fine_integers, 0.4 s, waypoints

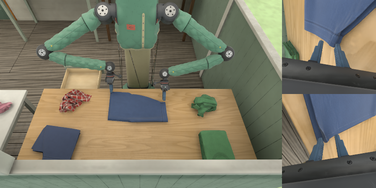R 423 -223 868, 50 0 -86, 86 0 50, 30. L 518 223 874, 71 0 -71, -71 -1 -71, 30. Base. Camera 1342 19 2116, -57 1 -82, 1 100 1
42346,-22333,86799,19242,19256,5175,2982,51843,22343,87391,-17661,17546,-7330,2967,0,0,0

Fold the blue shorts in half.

42348,-22329,86772,19243,19251,5182,3282,51885,22337,87392,-17665,17555,-7328,3267,2,-1,0
